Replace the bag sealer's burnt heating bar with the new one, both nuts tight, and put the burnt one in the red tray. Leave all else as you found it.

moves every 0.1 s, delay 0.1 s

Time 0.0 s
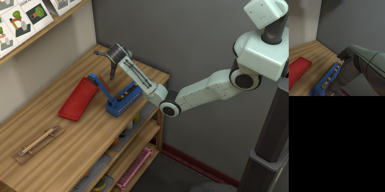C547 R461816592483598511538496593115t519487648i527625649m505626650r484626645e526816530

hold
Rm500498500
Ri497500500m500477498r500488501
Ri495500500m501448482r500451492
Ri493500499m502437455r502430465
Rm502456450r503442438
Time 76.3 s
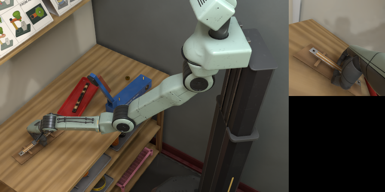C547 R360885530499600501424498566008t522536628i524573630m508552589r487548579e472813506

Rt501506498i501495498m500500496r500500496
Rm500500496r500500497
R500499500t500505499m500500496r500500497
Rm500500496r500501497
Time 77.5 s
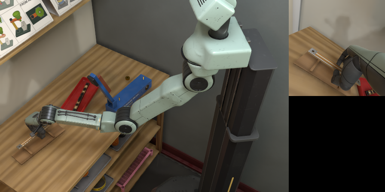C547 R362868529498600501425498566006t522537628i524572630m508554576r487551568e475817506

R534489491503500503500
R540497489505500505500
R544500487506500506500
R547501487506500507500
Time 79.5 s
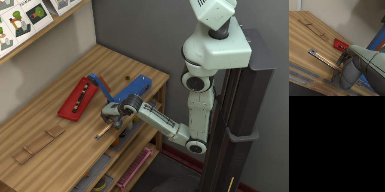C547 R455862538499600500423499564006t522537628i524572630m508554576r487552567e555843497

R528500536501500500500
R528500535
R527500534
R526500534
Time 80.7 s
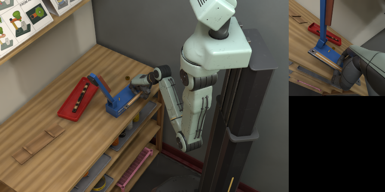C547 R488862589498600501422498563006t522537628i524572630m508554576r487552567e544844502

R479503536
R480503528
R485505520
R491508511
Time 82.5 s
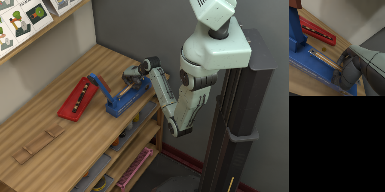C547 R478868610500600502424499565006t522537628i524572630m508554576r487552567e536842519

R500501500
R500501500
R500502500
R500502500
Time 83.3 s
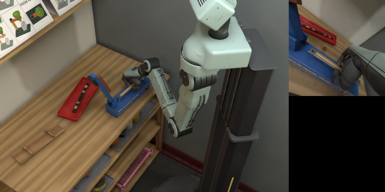C547 R478870610500600502424499565006t522537628i524572630m508554576r487552567e536842519

R500504500
R500505499
R500504499
R500503500
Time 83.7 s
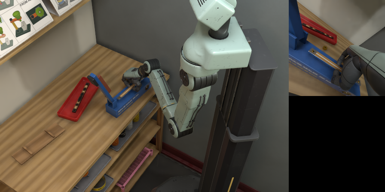C547 R478872610500600502424499565006t522537628i524572630m508554576r487552567e537842518

R500502500
hold
hold
hold
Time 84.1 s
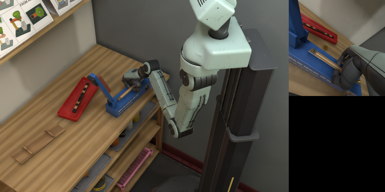C547 R478873610500600502424499565006t522537628i524572630m508554576r487552567e537842518

R500501500
R500502500t501504499i501495498
Rt500501500i500498500
Rt500499500i500501500
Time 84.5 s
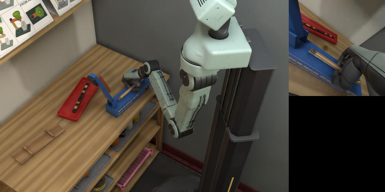C547 R478873610500600502424498565006t523537628i524571630m508554576r487552567e537842518

hold
Ri500501500
Rt500499500i500502501
Rt500496500i499504501
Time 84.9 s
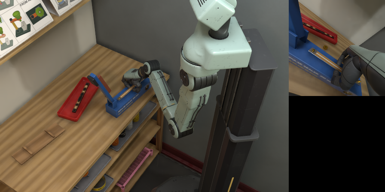C547 R478873610500600502424498565008t523536628i524573630m508554576r487552567e537842518

Rt500493500i499509500m500499504r500498503
Rt500493501i498510501m500498508r500497507
Rt499496501i498509501m500498509r500497508
Rm499500507r500499507
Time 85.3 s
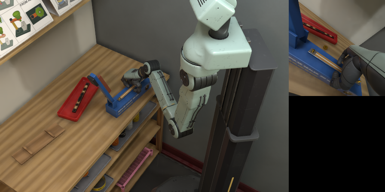C547 R478873610500600502424498565018t522529628i523581630m508552582r487549573e537842518

Rt500502500i500501500m499501506r500500506
Ri500498500r500500503
Rt501504499i501495499m500500499r500500499
Rt501505498i501494498m501500496r500500496
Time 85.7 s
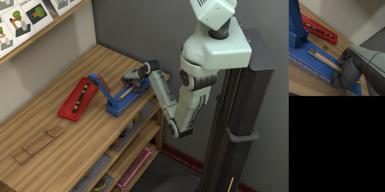C547 R478873610500600502424498565018t522531629i523582630m507553589r487549579e537842518

R501500500i501495499
R500491500t500502500i500499500m500500496r500500497
R498481500500499500500t499495502i499506502m500500505r500500504
R489479500500495500500t499491502i498510502
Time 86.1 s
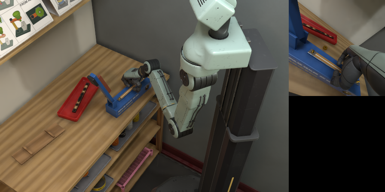C547 R478871610500600502424498565011t523535627i524577629m508553584r487549575e537842518

R478483500499490500500t499489501i498511501m500500505
R469491500499486500500t498489506i498511506
R465497501499484500500t496491509i497509510
R463500500499483500500i498506508
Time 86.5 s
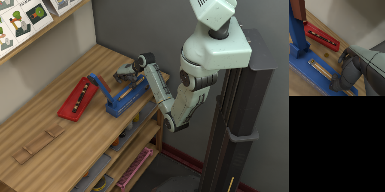C547 R467865610500600501414499551032t521521632i521592634m508552590r487549580e532840525

R463500500500483500500t498498503
R466500500500484500500t500499502
R470500500500486501500
R474500500500488501500t501499501
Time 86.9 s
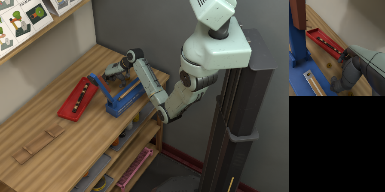C547 R451865610501600500404500528038t518517638i520596640m508552590r487549580e524835535

R479499500500490500500
R485499500499493500500
R490500500500495501500
R495500500
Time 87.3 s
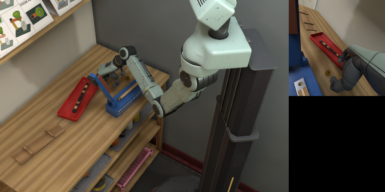C547 R443865610501600500401501515038t519517639i520596640m508552590r487549580e518831541

hold
hold
hold
Rt501497502i500504503
Rt503488507i499513508
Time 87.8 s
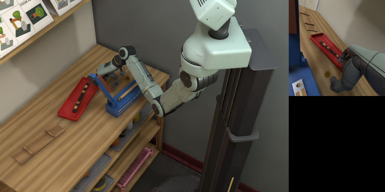C547 R442865610500600500401500513039t519517639i520596640m508552590r487549580e518831542

Rt501480509i500518509
Rt498477506i501519505
Rt500485502i501513501
Rt500491499i501508498
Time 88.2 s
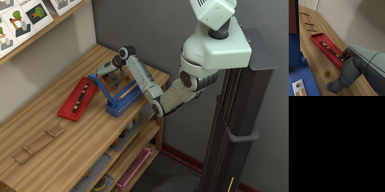C547 R442865610500600500401500513070t520496648i519617650m508552590r487549580e518831542

Rt500497499i500503499
hold
Rt499501500i499499500
Rt499504501i499494501
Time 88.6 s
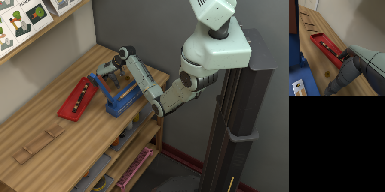C547 R442865610500600500401500513081t520488648i520623649m508552590r487549580e518831542

R500501500t500508501i500491500
R500502500t500510501i500493499
R500502500t500511500i500495498
Rt500510500i500495500
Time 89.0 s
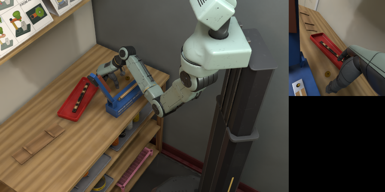C547 R442866610500600500401500513067t520496649i519611651m508552590r487549580e518831542

R500501500t500510500i500492500
R500502500t500510500i500490500
Rt500511500i500489500
R500501500t500510500i500490500
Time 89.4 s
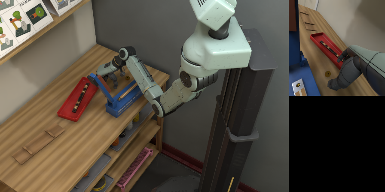C547 R442866611500600500401500513049t520509649i519602650m508552590r487549580e518831542

R500501500t500510500i500490500
R500502500t500509500i500490500
R500502500t500509500i500495500
R500503499t500503500i500496500
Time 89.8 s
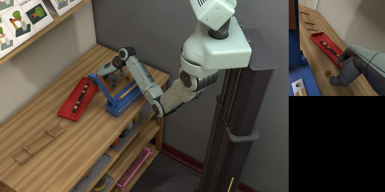C547 R442867611500600500401500513030t520521649i519589650m508552590r487549580e518831541

R500503499t500503500
R500504500t500501500i500497500
R500504501t500506499i501493499m500500498r500500498
R500504500t500501500i500499500m499500500r500499500
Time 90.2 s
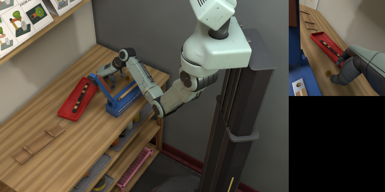C547 R442868610500600500401500513024t520526649i520585650m508552590r487549580e518832541

R500504500m500500501r500500501
R500507500t500499500m500500501r500500501
R500509500
R500509500
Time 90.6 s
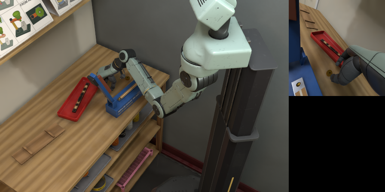C547 R442871611500600500401500513021t519528649i520584650m508552590r487548580e518832541

R500509500
R500510499
R500510499
R500511500
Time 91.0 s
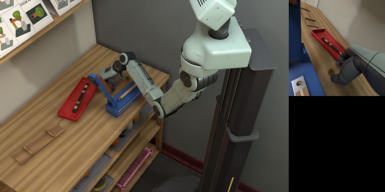C547 R442875611500600500401500513021t520528648i520584650m508552590r487548580e519832540

R500511500
R500511500
R501511500
R501508500
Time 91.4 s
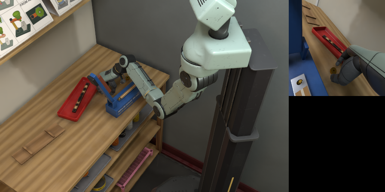C547 R442880611500600500401500513021t520528648i520584650m508552590r487548580e519832540

R500505500500500500500
R500503499
hold
R500500500
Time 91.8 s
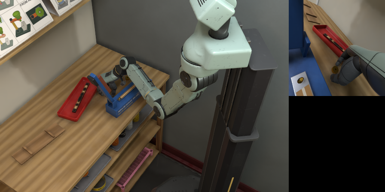C547 R442883611500600500401500513021t520528648i520584650m508552590r487548580e519833539

Rt500501500i500498500
Rt500505500i501495500
hold
Rt500504500i500495500
Rt500503500i500495500
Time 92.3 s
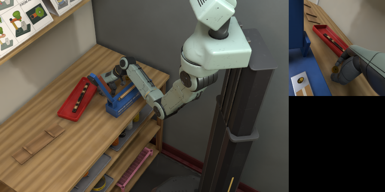C547 R442883611500600500401500513015t520532648i521580650m508552589r487548580e519833539

Rt500503500
Rt499500500i500499500
Rt500502500i501496499m500500499r500500499
Rt500506499i501492498m500500497r500500497
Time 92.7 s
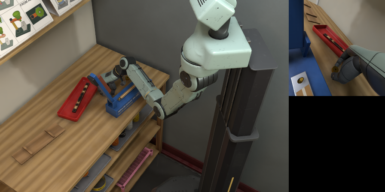C547 R442883611500600500401500513012t520534649i521577650m508552589r487548580e519833539

Rt501509498i501490497m500500496r500500496
Rm500500496
Rt501511498i501490498m500500496r500500497
Ri501491498m500500496r500500497
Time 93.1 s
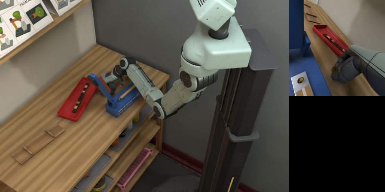C547 R442883611500600500401500513010t519534649i521575650m508552585r487549576e519833539

Rm500500496r500500497
Rt501508498i501492498m500500496r500501497
R500499500t501505499i501495499m500500496r500501497
R500491500t501504499i501496499m500501498
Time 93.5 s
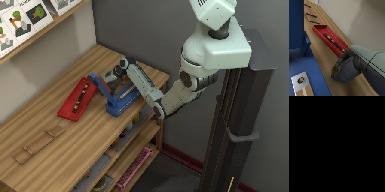C547 R442883611500600500401500513010t519535649i521575650m508553580r487549572e519833539

R500481500t501503499i501497499m500500501r500501500
R500470500i500497499m500500503r500500502
R501462499t500502499i500498499m500499504r500500503
R505458494t500506499i500494499m500500503
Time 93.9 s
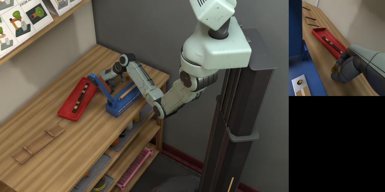C547 R442875611500600500401500513011t520534649i521576650m508553580r487550571e519832540

R510460488t501509498i501491498m500500499r500500499
R519474478t501510497i501490497m500500497r500501497
R527489469t501510498i502490497m500500496
R528498467t501508498i501491498m500500497r500501497
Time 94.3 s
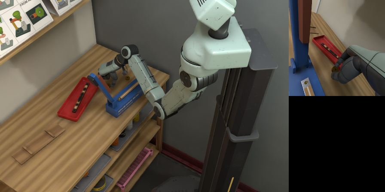C547 R447859605500600501401499513010t520535648i521575650m508553580r487550571e521834538

R525500471t501510498i501490498m500501497
R521502477t501511497r500501498
R517503481t501509498i501491497
R510505488t501507499i501493498
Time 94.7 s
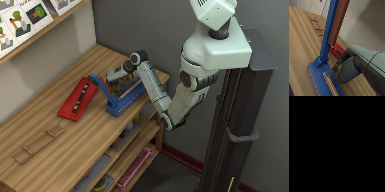C547 R458859592499600501401499513010t520535648i521575651m508553577r487551568e529839526

R504507494t501505499i501495498m500500501r500499501
R501505498m500500502r500499502
Rt500505499i500496499m500500503r500499503
Rt501507499i501493499m500499503
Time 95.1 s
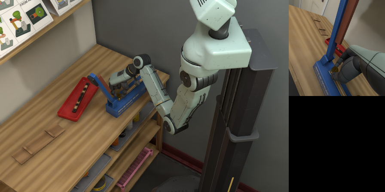C547 R461861589500600500401500513011t520534649i521575650m509553577r487551569e531840523

Rt501511498i502490498m500500501r499500500
Ri502489497m500501498r500501498
R500500500t501507498i501492498
Rt500505498i500494498r500500499
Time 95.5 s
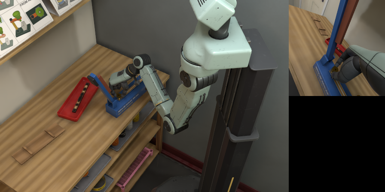C547 R461861589500600500401500513010t520535649i521575651m509553579r486551570e531840523

Rt500504499i500495499m500499501r500499501
Ri500496499m500499503r500499503
Rt501505499i501495499m500499503r500499503
Rt501504499i501496499m500500503
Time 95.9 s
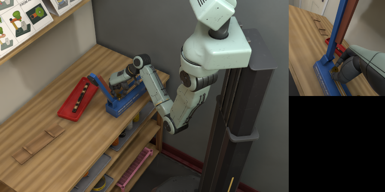C547 R461861589500600500401500513011t520534649i521576651m509553579r486550570e531840523

R500501500m499500503r500499502
R500502501t500503499i500497499r500499502
Rm500500502r500500502
R500501500t500506499i500494499
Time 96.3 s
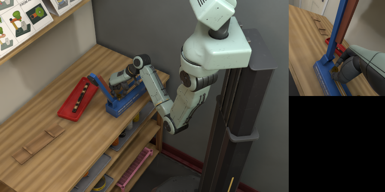C547 R461862589500600500401500513011t520534649i521576650m508553582r486549573e531840523

R500502500t501509498i501491498m500500499r500501499
R500502500t501511498i502489497m500500496r500501497
R500502500t501508498i501491497
R501503499t501506499i501494498m500500496r500501497
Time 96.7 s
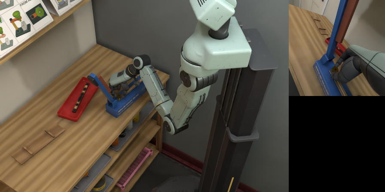C547 R461862589500600500401500513010t520535648i521575650m508553582r486550573e531840523

Rt501505499i501495499m500501498
R500500500t501507499i501494499m500501500r500500499
Rt501509498i501492498
Rt501507498i501493498m500500499r500500499
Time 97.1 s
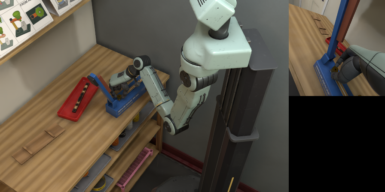C547 R461863589500600500401500513011t520535649i521576651m508554578r486551570e531840522

Rt500504499i500495499m500499500r500499500
R500501500i500496499m500499502r500499502
R500503500m500499503r500499503
R500503499t500504499m500500503r500500503
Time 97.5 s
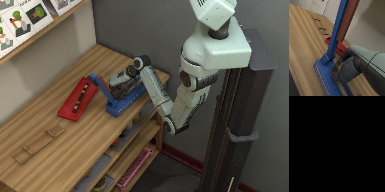C547 R461863589500600500401500513011t520534649i521576651m508553580r486550571e531840522

R500502500500502500500t500503499i500496499m500500503r500500502
R500501500500512500500r500500502
R500501500500522500500t501506499i501496499
R500500499500527500500t501509498i501493498m500500499r500500499
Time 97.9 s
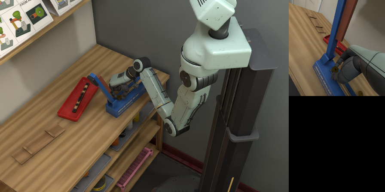C547 R461864589500600500403500526011t519534648i521575650m508552583r486550574e532841520

R500500499500527500500t501508498m500500498r500500498
R500500499500516500500t501502500i500498500m500500499r500500499
R501500499501505500500t501499500i500501500m500500501r500500501
R503501498t501498500
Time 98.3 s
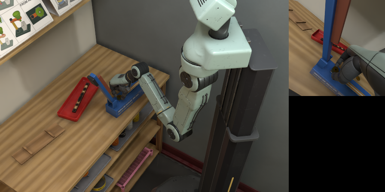C547 R461864589500600499415500553011t518534648i521576651m508552581r486550573e535842514

R505501496t501498500i500501500
R506501496t500498500
R508501497t500496500i500500499
R513501500t500493500i499503498m500500502r500499502
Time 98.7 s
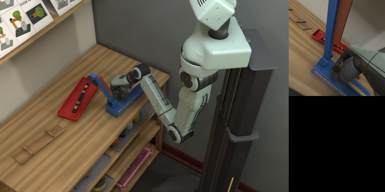C547 R462864588499600501416499554017t519532648i520583651m508553583r486550574e536843512

R520502503t500491500i499504498m500499504r500499504
R524501501t500494500m499500505r500499504
R523500496t500498500m499500504r500500503
R515500488i501493499r500500502
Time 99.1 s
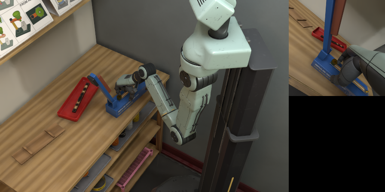C547 R470864588500600500416499554030t519524648i519593650m508552587r486549578e539843509

R504500482i501494499m500500502
R491500482
R480502484r500500501
R475501492
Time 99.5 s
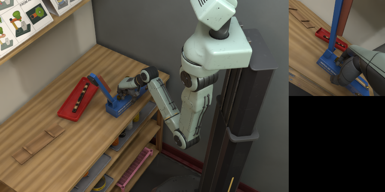C547 R471864582500600501416499554024t519524648i520582648m508552589r486549579e542843504

R476501502i499506501
R484500512i499507502
R496500518i499505501
R509500518i499502501
